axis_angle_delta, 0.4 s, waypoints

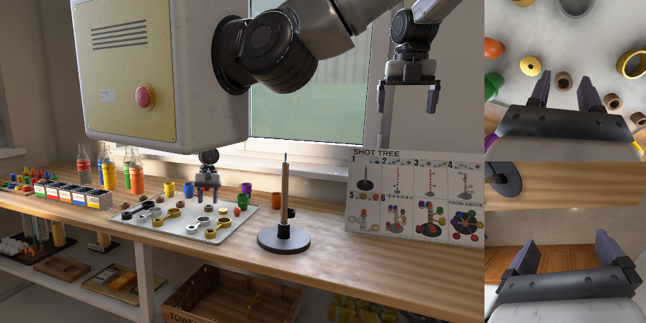R 398 -364 1238, 0 0 -100, 34 -94 0, 94. L 451 307 852, -23 -14 -96, -52 86 0, 47. Base. Camera -432 -508 1294, 78 58 -23, 59 -81 0

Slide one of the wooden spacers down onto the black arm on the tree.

right position: 0.0 0.0 0.0
left position: 0.1 0.0 -2.1; rotation: 0.87 -0.50 -0.02 0.2
base: 0.0 0.0 0.0
